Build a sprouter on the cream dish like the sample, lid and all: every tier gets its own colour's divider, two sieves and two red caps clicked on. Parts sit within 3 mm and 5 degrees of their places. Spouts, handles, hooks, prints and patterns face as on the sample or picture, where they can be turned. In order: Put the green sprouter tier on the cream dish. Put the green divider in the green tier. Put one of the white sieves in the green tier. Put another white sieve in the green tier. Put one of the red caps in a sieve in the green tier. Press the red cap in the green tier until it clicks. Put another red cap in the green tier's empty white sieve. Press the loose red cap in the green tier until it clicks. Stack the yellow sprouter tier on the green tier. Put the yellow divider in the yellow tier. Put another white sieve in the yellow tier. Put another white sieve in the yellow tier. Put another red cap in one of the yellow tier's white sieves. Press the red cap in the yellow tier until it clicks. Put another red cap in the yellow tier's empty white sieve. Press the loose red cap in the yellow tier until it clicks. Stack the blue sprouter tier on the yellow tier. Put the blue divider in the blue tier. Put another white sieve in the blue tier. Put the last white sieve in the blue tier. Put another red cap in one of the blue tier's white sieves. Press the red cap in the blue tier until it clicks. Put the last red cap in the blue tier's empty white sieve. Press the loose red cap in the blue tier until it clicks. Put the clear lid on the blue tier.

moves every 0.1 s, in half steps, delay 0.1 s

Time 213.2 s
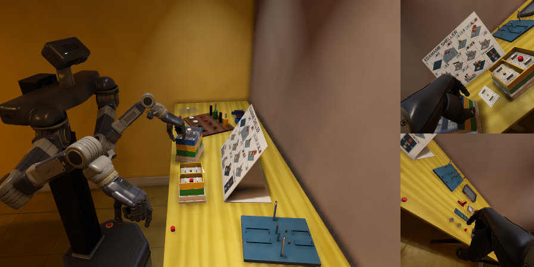C527 R449635387498597476600501493039t515509624i515584625m506543574r490540566l478539560e357621408 L467651542511599499401511501015t515474624i515432626m506456574r490460566l478461559e380648518

L471494606500470500500e518498502
L473496607502470500500
L475498605502472500500
L477500606502472500500
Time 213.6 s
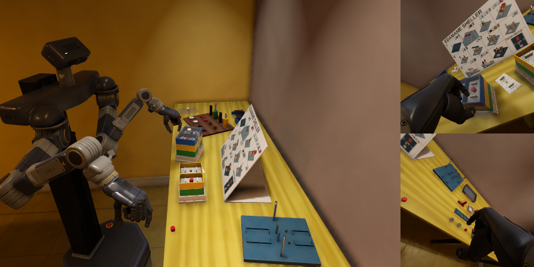C527 R449635387498597476600501493039t515509624i515584625m506543574r490540566l478539560e357621408 L460650565511599502403511479015t515474624i515432626m506456574r490460566l478461559e386648519

L479504606500470500500e545494508
L481506606500470500500e551490511
L483508607500472500500e560492515
L485510607502472498500e564496524
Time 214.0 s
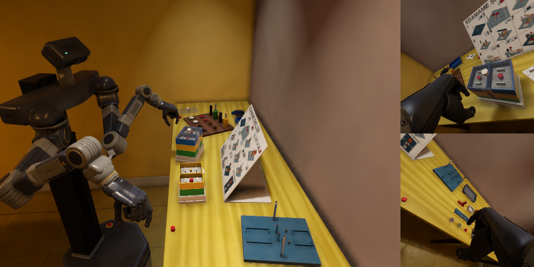C527 R449635387498597476600501493039t515509624i515584625m506543574r490540566l478539560e357621408 L456651588510599504410511458015t515474624i515432626m506456574r490460566l478461559e398646522

L487512606502472498500e565498529
L491514607500472500500e572496536
L493516607500470500500e570498544
L495518607502470498500e563500548
